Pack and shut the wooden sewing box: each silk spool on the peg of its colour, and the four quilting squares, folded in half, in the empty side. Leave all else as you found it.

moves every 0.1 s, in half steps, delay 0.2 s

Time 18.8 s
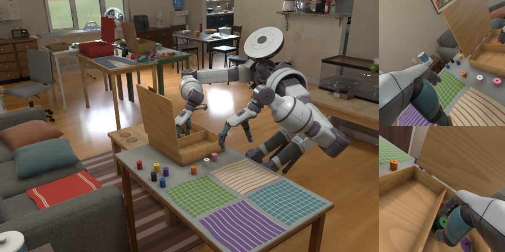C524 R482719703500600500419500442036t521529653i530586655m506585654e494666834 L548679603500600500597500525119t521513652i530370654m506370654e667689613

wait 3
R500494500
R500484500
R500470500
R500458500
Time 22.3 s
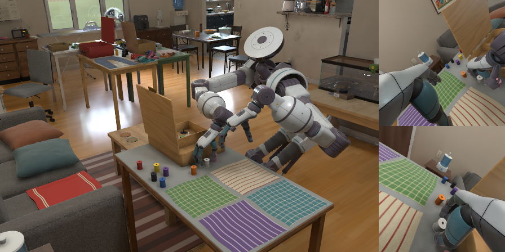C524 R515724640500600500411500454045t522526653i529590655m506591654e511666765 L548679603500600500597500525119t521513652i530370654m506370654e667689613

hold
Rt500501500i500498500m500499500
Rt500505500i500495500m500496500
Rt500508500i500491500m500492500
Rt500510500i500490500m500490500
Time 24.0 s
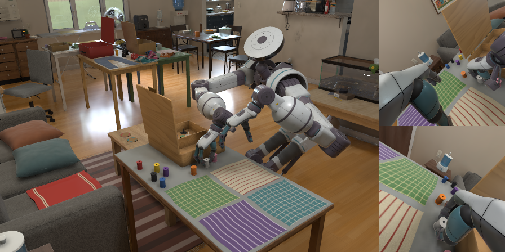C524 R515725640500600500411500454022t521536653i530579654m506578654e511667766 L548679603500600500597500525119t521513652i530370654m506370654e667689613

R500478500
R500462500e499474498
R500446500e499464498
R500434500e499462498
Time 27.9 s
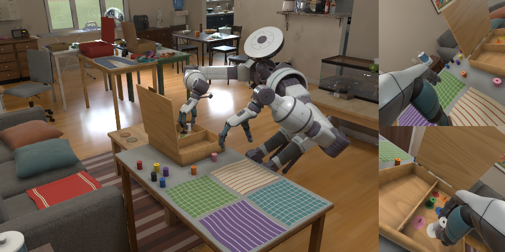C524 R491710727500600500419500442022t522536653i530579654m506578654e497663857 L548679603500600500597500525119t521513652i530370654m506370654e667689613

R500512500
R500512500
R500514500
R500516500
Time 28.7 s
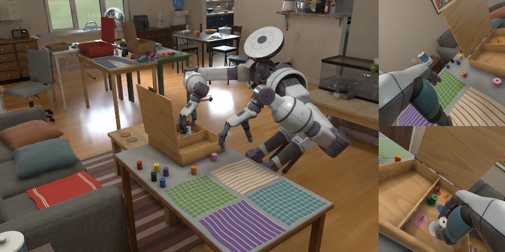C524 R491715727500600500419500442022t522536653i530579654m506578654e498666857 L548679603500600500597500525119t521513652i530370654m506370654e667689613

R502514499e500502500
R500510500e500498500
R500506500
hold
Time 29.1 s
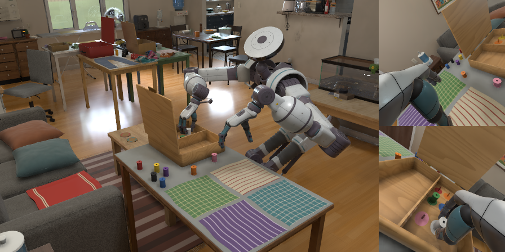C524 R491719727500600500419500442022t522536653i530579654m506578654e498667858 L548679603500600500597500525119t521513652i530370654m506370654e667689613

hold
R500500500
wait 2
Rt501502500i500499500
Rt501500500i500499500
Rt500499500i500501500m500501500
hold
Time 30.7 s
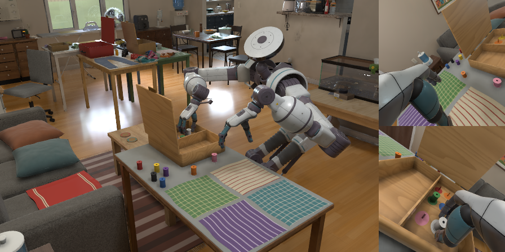C524 R491719727500600500419500442036t522529653i530586655m506586654e498667858 L548679603500600500597500525119t521513652i530370654m506370654e667689613

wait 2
R500494500
R500486500
R500470500
R500458500
R501444497
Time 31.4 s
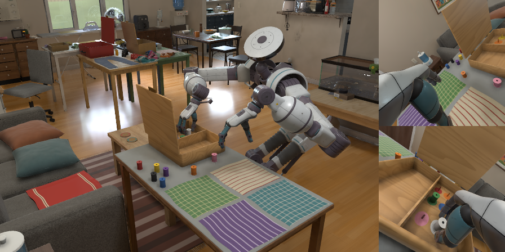C524 R491718727500600500419500442038t522529653i530587655m506587654e498667858 L548679603500600500597500525119t521513652i530370654m506370654e667689613

R504440491i500501500m500501500e495462487
R516450468e489466462
R528466442500498500500t500499500i500501500m500502500e486476436
R538486419i500501500m500501500e484488410
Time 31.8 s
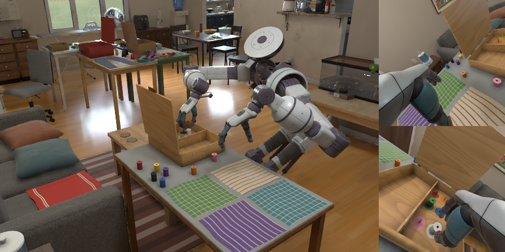C524 R492708726500600500419500442038t522529653i530587655m506587654e497662857 L548679603500600500597500525119t521513652i530370654m506370654e667689613

R540494411500498500500t500498500i500501500m500501500e486492401
R544500409500496500500e489498399
R544500409i500501500m500501500e495498401
R544500409t500499500e498498399
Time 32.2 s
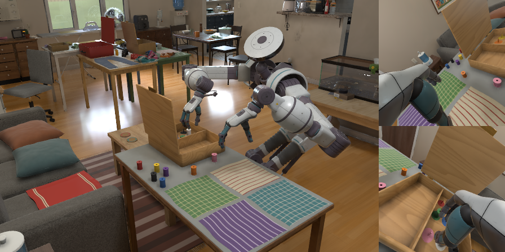C524 R499703710500600500420501441041t522527653i530589655m506589654e494658836 L548679603500600500597500525119t521513652i530370654m506370654e667689613

R544500409498498501500t500499500i500502500m500501500e502498401
R543502412i500501500m500501500e506498404
R542500410498496501500t500498500i500501500m500502500e511496405
R545500411m500501500e516498402
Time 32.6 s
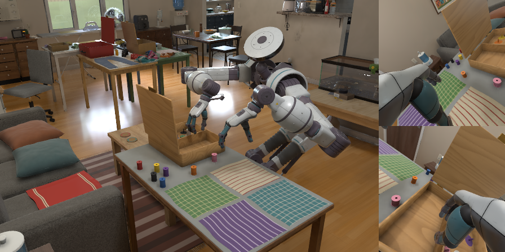C524 R508703691500600500421500439043t522526653i530590655m506590654e494657815 L548679603500600500597500525119t521513652i530370654m506370654e667689613

R545500411t500498500i500501500m500501500e518498405
R545500411500498500500e520498409
R542500410500496500500i500502500m500501500e524498411
R541504413t500499500e528502414
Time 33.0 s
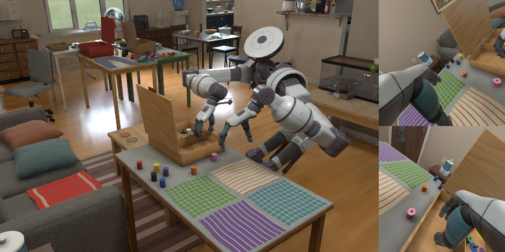C524 R517704673500600500422500438046t521525653i530591655m505591654e498657796 L548679603500600500597500525119t521513652i530370654m506370654e667689613

R538514419498498501500e529508423
R526534445e521518448
R513554474t500501500i500499500e510528478
R502562496e502534499
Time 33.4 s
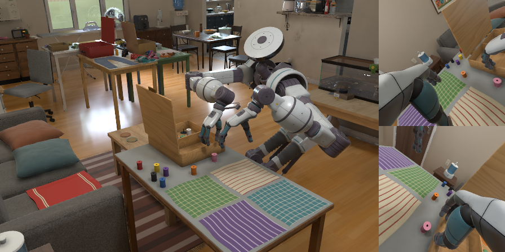C524 R525705658500600501423501436048t521524653i530592655m505592654e502657782 L548679603500600500597500525119t521513652i530370654m506370654e667689613

R500558500e501536502
R500550500i500499500m500499500e499526505
R500542500
R500532500
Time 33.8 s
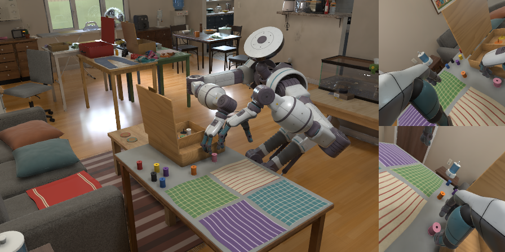C524 R526716654500600500423500436047t521525653i530592655m505592654e504663779 L548679603500600500597500525119t521513652i530370654m506370654e667689613

R501528502
R500522500
R498514501
hold
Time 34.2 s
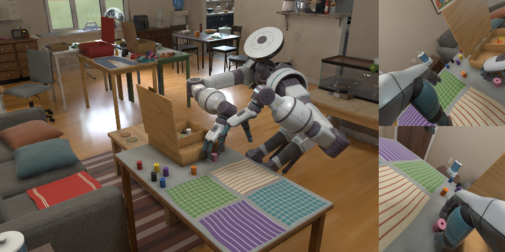C524 R526723654500600500423500436046t521525653i530591655m505591654e504667779 L548679603500600500597500525119t521513652i530370654m506370654e667689613

hold
hold
Rt500503500i500496500m500497500
Rt500507500i500493500m500493500
Rt500510500i500490500m500490500
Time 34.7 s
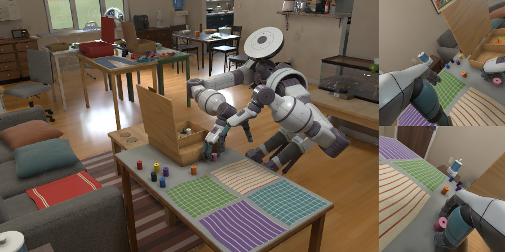C524 R526725654500600500423500436045t521525653i530590655m505591654e504668780 L548679603500600500597500525119t521513652i530370654m506370654e667689613

Rt500510500i500494500m500490500
Rt500503500i500494500m500495500
Rt500503500m500497500
Rt500499500i500498500
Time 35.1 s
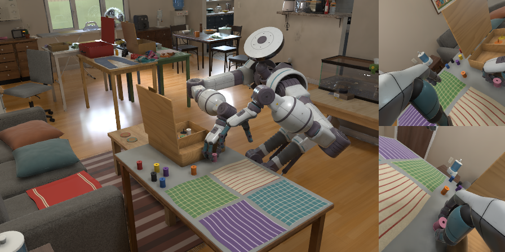C524 R526725654500600500423500436024t522536653i530581655m506580654e504668780 L548679603500600500597500525119t521513652i530370654m506370654e667689613

Rt500503499i500498499
hold
Ri500497499m500498499
Rm500498500
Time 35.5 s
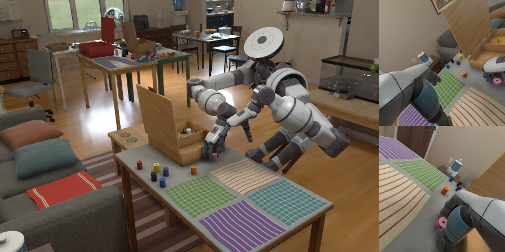C524 R526725654500600500423500436023t522536653i530579655m506579654e504668780 L548679603500600500597500525119t521513652i530370654m506370654e667689613

hold
hold
R500494500
R500486500
R500470500
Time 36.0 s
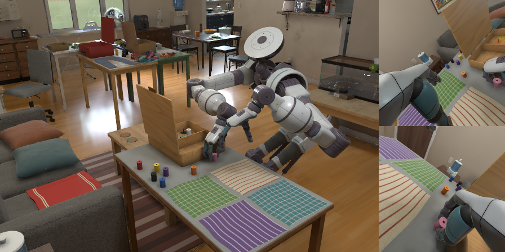C524 R526725654500600500423500436021t521536653i530578654m506577654e504668780 L548679603500600500597500525119t521513652i530370654m506370654e667689613

R500456500
R500442500e499466498
R500436500e499460498
R500430500e499458498
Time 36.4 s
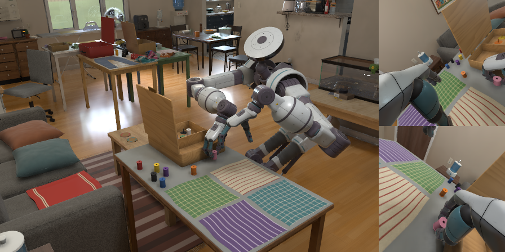C524 R526719654500600500423500436021t521536653i530578654m506577654e504666780 L548679603500600500597500525119t521513652i530370654m506370654e667689613

R498434504e498464504
R490440522e492454518
R480452544e483454545
R471472566500502500500e476470565
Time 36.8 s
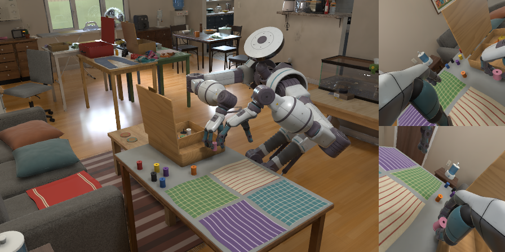C524 R526704655500600500423500436021t521536653i530578654m506577654e503655781 L548679603500600500597500525119t521513652i530370654m506370654e667689613

R465490579e475490575
R464498584502504499500e474500585
R462500585e476502589
R464502584502504499500e479506587
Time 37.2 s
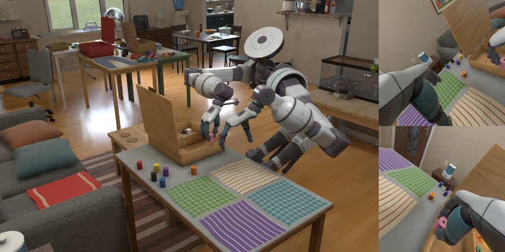C524 R520699669500600500422499437021t521536653i530578654m506577654e498652796 L548679603500600501597500525119t521513652i530370654m506370654e667689613

R464500584e483502589
R464500584500502500500e487502589
R462498585500502500500e491500591
R462500585502504499500e495502589
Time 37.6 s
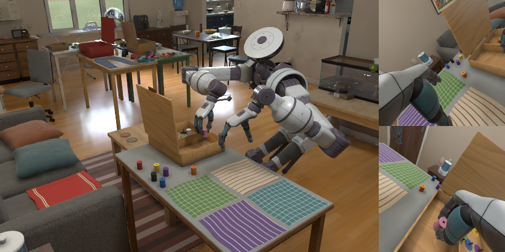C524 R513700686500600500421500439021t521536653i530578654m506577654e494652814 L548679603500600501597500525119t521513652i530370654m506370654e667689613

R464500584e497502590
R464502584502504499500e501506588
R464506581e504506586
R470520564e506512569
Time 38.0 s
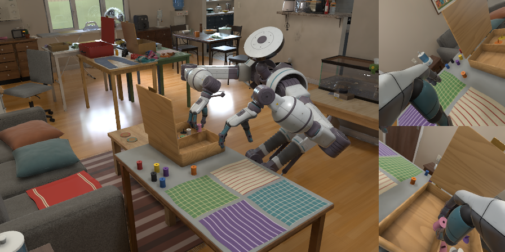C524 R506699701500600500420500440021t521536653i530578654m506577654e494653828 L548679603500600500597500525119t521513652i530370654m506370654e667689613

R482536543e505520548
R492546521e503524521
R497542506
R500530500
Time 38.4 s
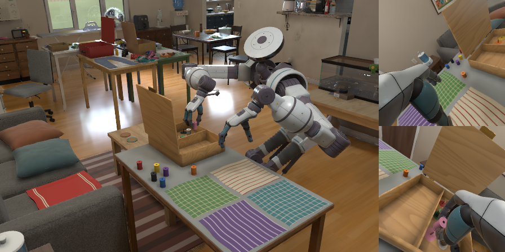C524 R500703714500600500419500441021t521536653i530578654m506577654e494656843 L548679604500600500597500525119t521513652i530370654m506370654e667689613

R502518499
R500508500
hold
hold
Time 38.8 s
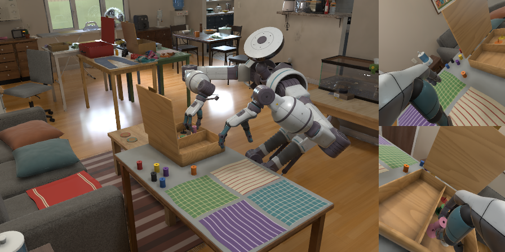C524 R500710715500600500419500441021t521536653i530578654m506577654e494659844 L548679603500600500597500525119t521513652i530370654m506370654e667689613

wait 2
R500500500
R497502499
R497506499
R498510501
R498512501
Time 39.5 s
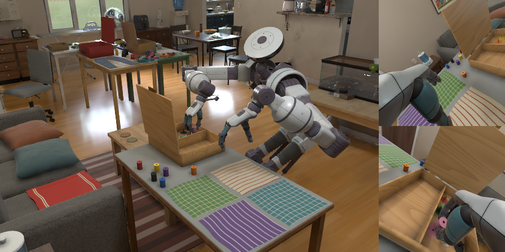C524 R500710715500600500419500441021t521536653i530578654m506577654e494660844 L548679603500600500597500525119t521513652i530370654m506370654e667689613

R500512500
R500514500
R500516500
R500518500t501503500
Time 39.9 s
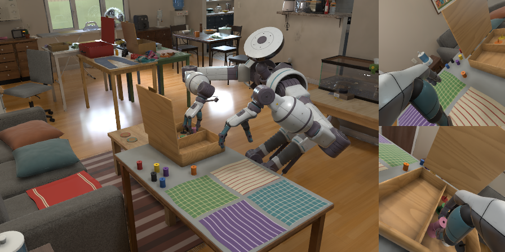C524 R499712715500600500419500441021t521536653i530578654m506577654e495661844 L548679603500600500597500525119t521513652i530370654m506370654e667689613

R500520500
R500520500e501508502
R500518500e500502500
R500514500
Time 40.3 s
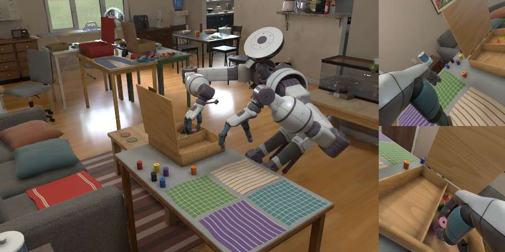C524 R499716715500600500419500441021t521536653i530579654m506577654e495664844 L548679603500600500597500525119t521513652i530370654m506370654e667689613

R500510500
R500504500
hold
hold
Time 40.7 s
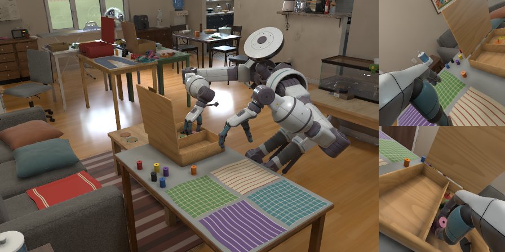C524 R499719715500600500419500441021t522536653i530579654m506577654e495664844 L548679603500600500597500525119t521513652i530370654m506370654e667689613

hold
Rt501502500i500498500
Rt500501500i500499500
Rt500499500i500501500m500501500
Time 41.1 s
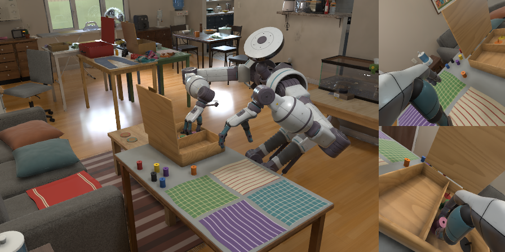C524 R499719715500600500419500441021t522536653i530579654m506577654e495665844 L548679603500600500597500525119t521513652i530370654m506370654e667689613

hold
Rt500498500i500501500m500502500
Rt500498500i500502500m500502500
Rt500495500i500505500m500506500
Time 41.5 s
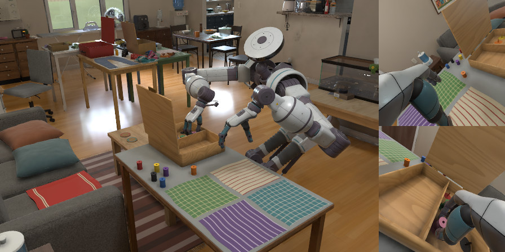C524 R499719715500600500419500441023t521535653i530580655m506578654e495665844 L548679603500600500597500525119t521513652i530370654m506370654e667689613

Rt500494500i500507500m500509500
hold
hold
hold
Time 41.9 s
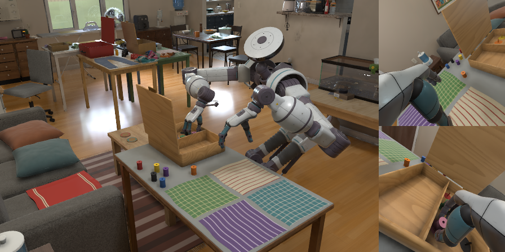C524 R499719715500600500419500441035t521530653i530586655m505585654e495665844 L548679603500600500597500525119t521513652i530370654m506370654e667689613

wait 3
R500494500
R500486500
R500470500
R500454500
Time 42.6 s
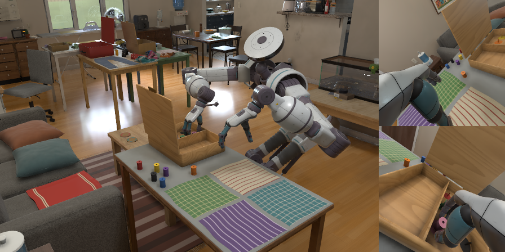C524 R499718715500600500419500441038t521529653i530587655m505587654e495664844 L548679603500600500597500525119t521513652i530370654m506370654e667689613

R501442497e499464494
R501440490500502500500t500499500m500501500e498460485
R504450460e495468456
R508468428500504500500i499501500e493480421
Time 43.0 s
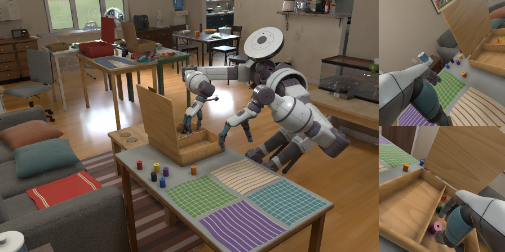C524 R499708715500600500419500442039t521529653i530587655m505588654e494658843 L548679603500600500597500525119t521513652i530370654m506370654e667689613

R514486406500506500500t500499500e495488396
R514494399500506500500t500499500i500502500m500501500e499492392
R516496398500506500500e504494389
R514500399t500499500m500501500e509496393
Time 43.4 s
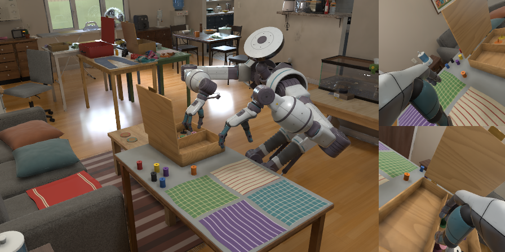C524 R501703700501600500417500444040t521528653i530588655m505588654e493655830 L548679603500600500597500525119t521513652i530370654m506370654e667689613

R514500399499504503500t500499500e513498392
R514498399499506503500t500498500i500501500m500501500e519498394
R516500398498506501500e522498396
R513498397498506501500i500501500m500501500e528494398
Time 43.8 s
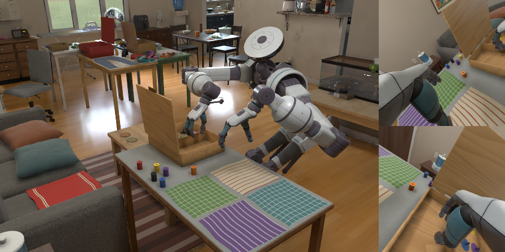C524 R504703680500600501415501447042t521527653i530589655m505589654e495654808 L548679603500600500597500525119t521513652i530370654m506370654e667689613

R514500399498506501500i500501500m500501500e532498400
R514498399t500499500i500501500m500502500e537498401
R510498399498504501500e541498404
R503500398498506501500t500498500i500501500e545498406
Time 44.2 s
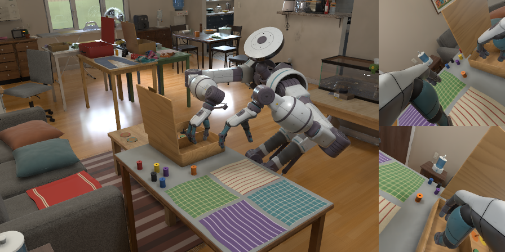C524 R508702656501600501413501451045t521526653i530591655m505591655e503653782 L548679603500600500597500525119t521513652i530370654m506370654e667689613

R488502400498508501500e548500409
R473504402499508503500i500501500e553500413
R457504407498508504500e556502414
R452512415497508502500e556508418
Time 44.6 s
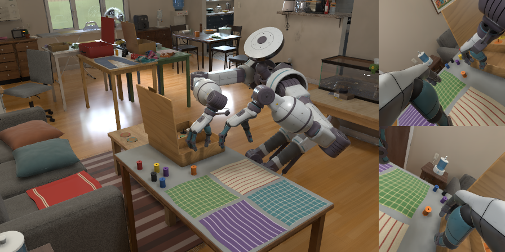C524 R506702636501600501411502455048t521524653i530592655m505592655e513653762 L548679603500600500597500525119t521513652i530370654m506370654e667689613

R458530437497508502500
R472550461t501500500
R485562483
R494564497t500501500i500499500
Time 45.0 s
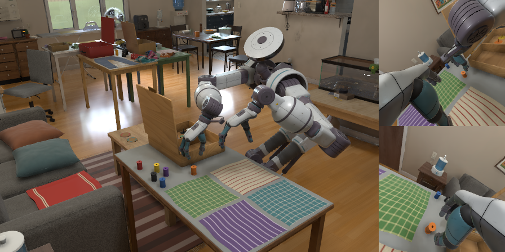C524 R499708622501600501408501460048t521524653i530592655m505592655e523656749 L548679603500600500597500525119t521513652i530370654m506370654e667689613

R497556502t500501500m500499500
R498546501e499518503
R500536500t500503500i500497500m500498500
R500530500t500501500i500499500m500499500
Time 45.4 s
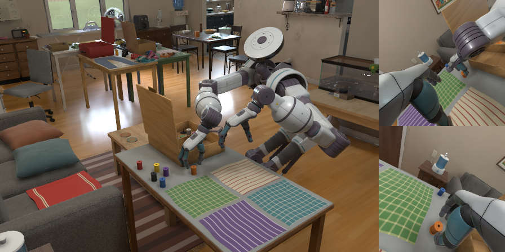C524 R498718622500600500408500460047t521525653i530591655m505592655e523662749 L548679603500600500597500525119t521513652i530370654m506370654e667689613

R501522502
R498514501
hold
hold
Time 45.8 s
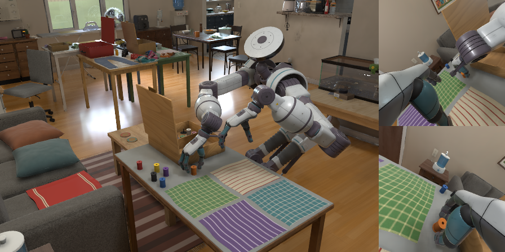C524 R498724622500600500408500460044t521526653i530590655m505590654e523664749 L548679603500600500597500525119t521513652i530370654m506370654e667689613

hold
Rt500501500i500498500m500498500
Rt500505500i500494500m500495500
Rt500508500i500491500m500491500
Rt500510500i500494500m500490500
